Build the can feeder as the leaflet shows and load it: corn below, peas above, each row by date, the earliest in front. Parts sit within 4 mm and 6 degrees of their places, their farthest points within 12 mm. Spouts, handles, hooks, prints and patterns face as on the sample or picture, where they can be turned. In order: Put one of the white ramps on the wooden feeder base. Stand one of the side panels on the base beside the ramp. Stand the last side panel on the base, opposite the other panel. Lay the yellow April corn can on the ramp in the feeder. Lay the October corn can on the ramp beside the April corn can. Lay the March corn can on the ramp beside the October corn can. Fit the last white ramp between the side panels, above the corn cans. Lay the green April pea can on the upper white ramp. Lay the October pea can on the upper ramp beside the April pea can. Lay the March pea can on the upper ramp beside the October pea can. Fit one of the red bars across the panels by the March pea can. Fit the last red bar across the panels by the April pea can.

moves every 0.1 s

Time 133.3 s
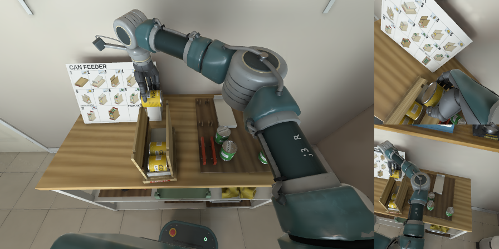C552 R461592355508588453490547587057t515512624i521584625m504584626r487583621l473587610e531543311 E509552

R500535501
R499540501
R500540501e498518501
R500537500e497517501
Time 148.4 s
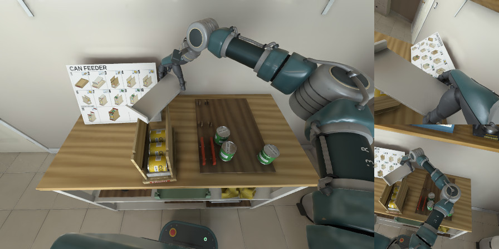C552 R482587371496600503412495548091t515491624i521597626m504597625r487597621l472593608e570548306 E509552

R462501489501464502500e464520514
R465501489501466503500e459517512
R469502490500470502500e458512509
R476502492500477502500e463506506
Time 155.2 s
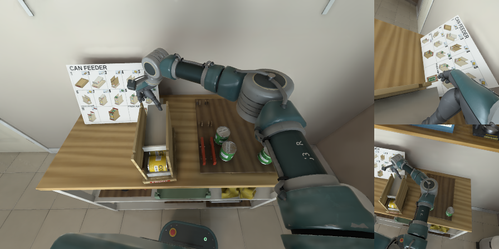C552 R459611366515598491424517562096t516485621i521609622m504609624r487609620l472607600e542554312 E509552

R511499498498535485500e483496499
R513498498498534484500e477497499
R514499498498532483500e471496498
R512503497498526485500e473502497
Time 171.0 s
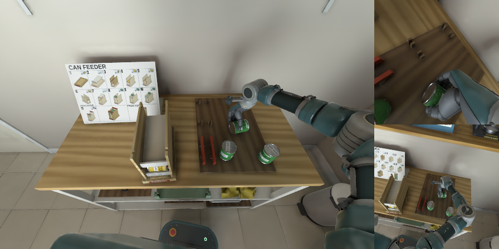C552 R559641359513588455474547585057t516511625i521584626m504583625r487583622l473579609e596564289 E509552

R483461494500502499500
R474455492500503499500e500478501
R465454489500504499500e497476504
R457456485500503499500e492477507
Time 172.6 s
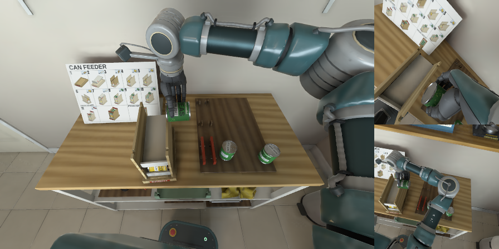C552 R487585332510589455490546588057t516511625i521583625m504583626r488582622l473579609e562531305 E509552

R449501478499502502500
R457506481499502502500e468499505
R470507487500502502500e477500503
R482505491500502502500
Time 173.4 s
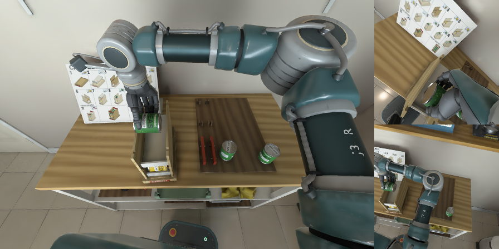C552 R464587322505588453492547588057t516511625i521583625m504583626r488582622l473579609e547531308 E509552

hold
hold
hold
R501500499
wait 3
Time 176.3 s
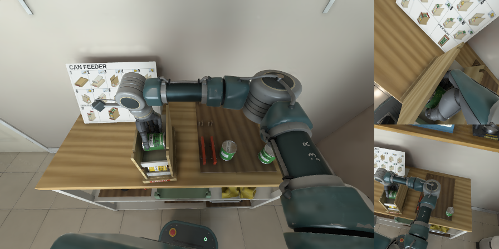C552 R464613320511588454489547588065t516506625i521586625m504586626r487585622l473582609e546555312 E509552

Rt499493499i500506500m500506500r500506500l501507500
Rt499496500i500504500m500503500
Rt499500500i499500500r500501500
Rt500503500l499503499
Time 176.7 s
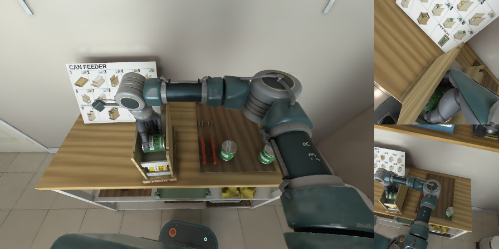C552 R464613320511588454489547588073t515502624i521590625m504590626r487590622l473589609e546555312 E509552

R499500497i500499500
R500500494t500502500
R500500490t500502501
R501500487
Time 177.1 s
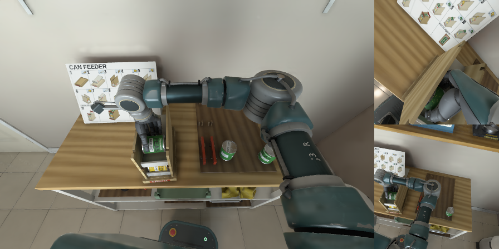C552 R464613318511588454489547588071t515504624i521589625m504590626r487590622l472592608e546555312 E509552

R501500485
R501501486
R500501488
R500500490
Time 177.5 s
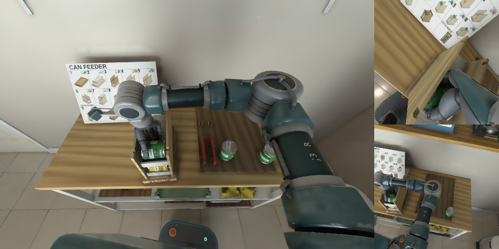C552 R465613313511588454489547588070t515504625i521589625m504590626r487590622l472592608e547555312 E509552

R500500493
R500500495
hold
hold
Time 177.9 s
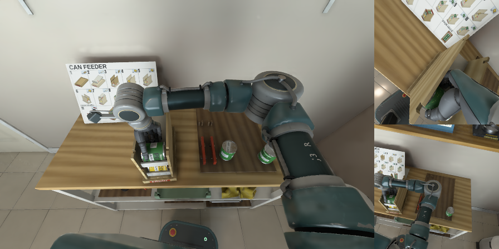C552 R465614311511588454489547588070t515504625i521589625m504590626r487590622l472592608e547555312 E509552

hold
R499499499
R500497499
R500492500
R499487501
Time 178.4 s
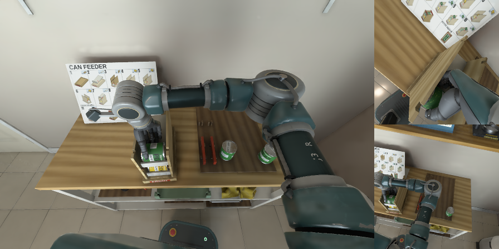C552 R465611311511588454489547588070t515505625i521589625m504590626r487590622l472592608e547554312 E509552

R499479502
R499472502
R501463500501499499500
R503459497502496499500
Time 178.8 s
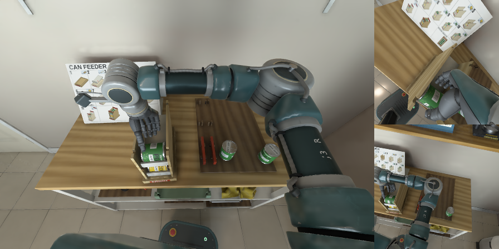C552 R465600312511588455489547588070t515505625i521589625m504590626r487590622l472592608e547549311 E509552

R510461495504490498500
R520468496506484497500e516476495
R532479501509478496500
R542491505512474495500
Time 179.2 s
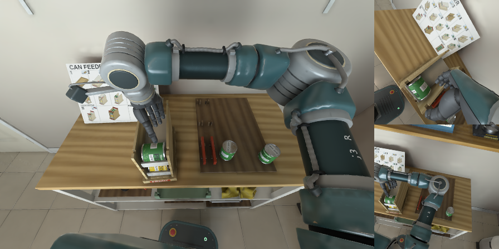C552 R474587312524591467471539587070t515505625i521589625m504590626r487590622l472592608e554539310 E509552

R550503510513473495500
R554512512512474495500
R556519513511475496500
R555523513511476497500e565518470
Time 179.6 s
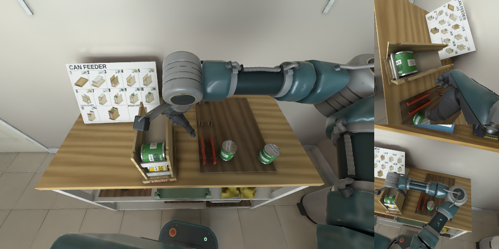C552 R500592319538593499437527573070t515505625i521589625m504590626r487590622l472592608e577542302 E509552

R553526512510478498500e564520463
R552529511510479498500e559524457
R551532510511479498500e558527449
R551534507512480499500e553525441
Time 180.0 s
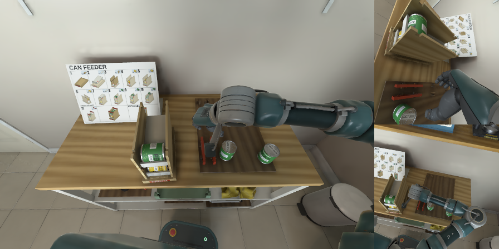C552 R520604325537591522420519556070t515505625i521589625m504590626r487590622l472592608e602552284 E509552

R550537502513480500500
R547539498515480500500
R540537496516482501500
R532534494516484502500
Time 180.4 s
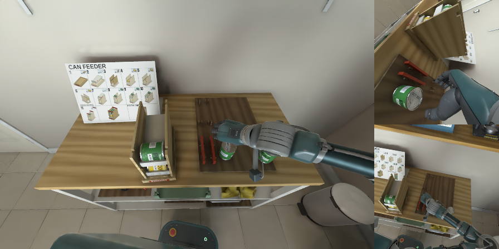C552 R540620326523582552405507531070t515505625i521589625m504590626r487590622l472592608e619561256 E509552

R520526494513488502500
R511517495509492502500
R503508498
R500503499501499501500
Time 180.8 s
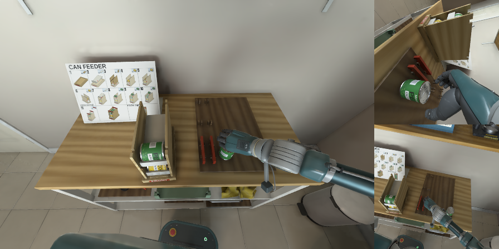C552 R545626325516576563403502522070t515505625i521589625m504590626r487590622l472592608e622563243 E509552

hold
hold
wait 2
R498499500
hold
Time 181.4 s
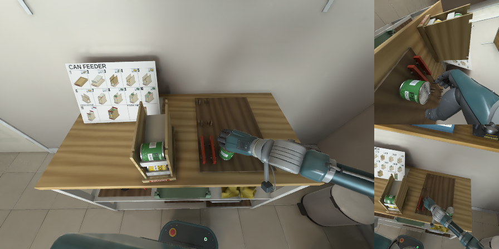C552 R544626325515576563402501522070t515505625i521589625m504590626r487590622l472592608e622563242 E509552

hold
hold
R497504499t500494500i500505500m500504500r500505500l500504498
R497509499
R497517499l500503499
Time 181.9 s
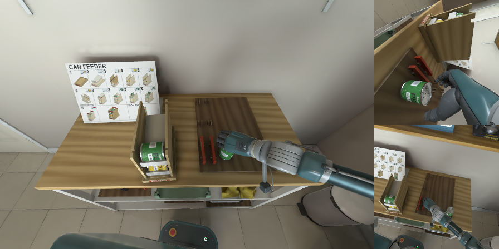C552 R544628325515576563402501522078t515500625i521593626m504593626r487594622l472595607e622564243 E509552

R497524499500501501500l501499501
R497526499l500499501
R499523499l500501500e497509503
R499516499
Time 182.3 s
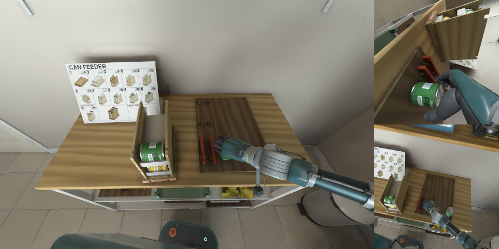C552 R544640325515577563403500523081t515498625i521594626m504594626r487595622l472595607e621570245 E509552

R499510499
hold
R499501499
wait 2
Rt500502500i500496500m500496500r500496500l500498501
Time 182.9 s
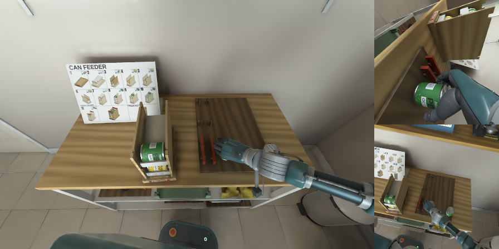C552 R544642325515577563403500523080t515499625i521594626m504594626r487595622l472596606e621572245 E509552

hold
Ri500496500m500495500r500496500l500498501
Rt500502500i500495500m500495500r500496500l500496502
Rm500495500r500496500l500496502
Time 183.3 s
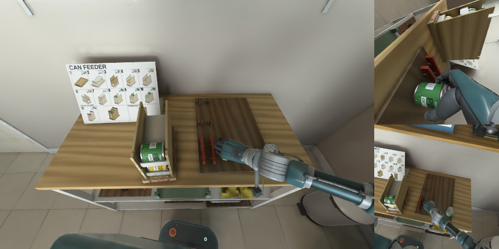C552 R544642325515577563403500523071t515501625i521588626m504587626r487589622l472592608e621572245 E509552

Ri500495500m500495500r500495500l500496501
Rt500502500i500495500m500495500r500495500l500496501
Ri500495500m500495500r500495500l500496500
Ri500495500m500495500r500495500l500499499
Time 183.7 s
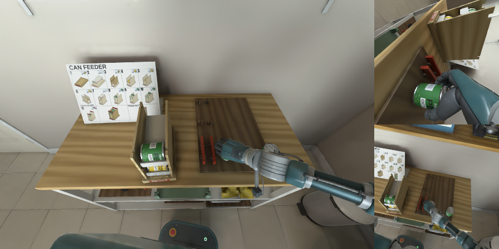C552 R544642325515577563403500523063t515504625i521582626m504582626r487583622l473583611e621572245 E509552

Rt500501500i500495500m500494500r500495500l499502499
Rt500501500i500495500m500494500r500495500l499503498
Rt500497500i500499500m500500499r500495500l499503498
Rt500513500i500494499m500497499r500495500l499498498
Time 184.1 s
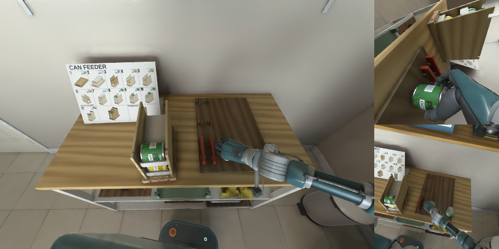C552 R544642325515577563403500523062t515502625i521578626m504578625r487577622l473582611e621572245 E509552

Rt501530498i499487498m500494498l499493498
Rt502540494i499480496m500489497
Rm500488497r500494499
R498498499t502538493i499478495m501486497l500498500
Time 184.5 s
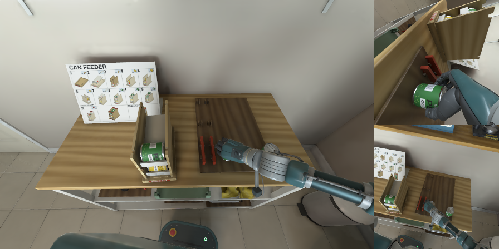C552 R544642325515577563403500523057t516506625i521578625m503578625r487574622l473575609e621572245 E509552

R498496499
R498490499r501494499
R499483499t500538493
R499475499
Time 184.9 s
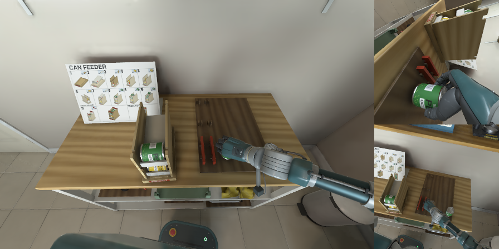C552 R543637325515577562403500523057t517506625i521578625m504577625r487573622l473574609e621570245 E509552

R499468500499501500500
R498465502497504500500
R499467504492507500500
R500472508486512502500
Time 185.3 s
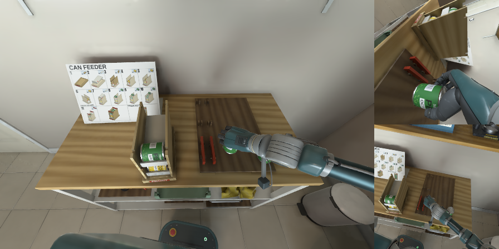C552 R544623326519582554405502530057t517506625i521578625m504577625r487573622l473574609e622563246 E509552

R502478513481517504500t498538493i500478495
R506486517478520507500
R510492521477521511500e494488521
R514498524478521515500
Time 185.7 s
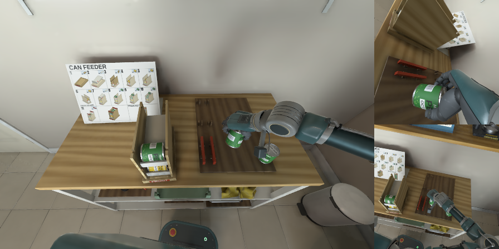C552 R548619333519596519417505555057t515505625i521577625m504577625r488573622l473574609e619558255 E509552

R517502526479521517500
R520507527480521519500
R522511527481520521500
R523515526483520523500
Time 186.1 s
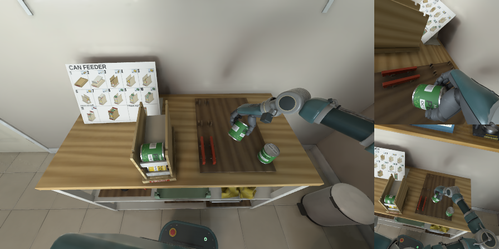C552 R556623344490599487436504577057t515505625i521577625m504577625r488573622l473574609e617560261 E509552

R524518525484519524500
R524522522486519526500
R522525519487518527500
R519526514489517526500
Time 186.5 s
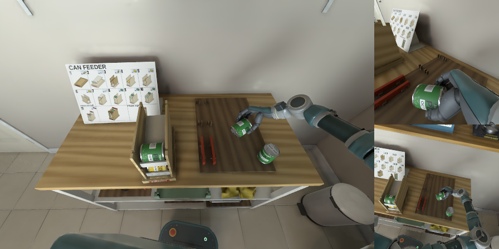C552 R563631352454586476455501590057t514505625i521577625m504577625r488574622l473574609e614570264 E509552

R514524510492515524500
R509519506494511519500
R505513503496507513500t502539494i499480496m500488497
R502507501498504507500
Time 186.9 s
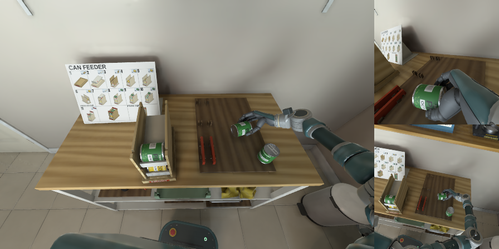C552 R567640355427565478472500596057t514505625i521577625m504577625r488574622l473574609e610582265 E509552

hold
R499499499500501500500
hold
hold
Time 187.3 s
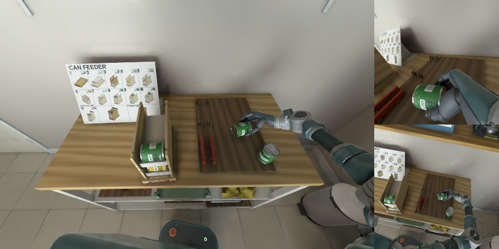C552 R567640356426564479473500596057t514505625i521577625m504577625r488573622l473574609e610583265 E509552

R498501500
R498503501
R497507502499500501500e492511506
R497509503e490514506
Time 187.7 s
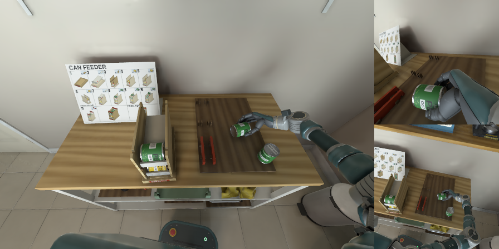C552 R567642357426563479473501596057t514505625i521577625m504577625r488573622l473574609e608585266 E509552

R497509502t503539493e491511506
R499506501500500501500e494506505
R499504499e495506503
R499502499
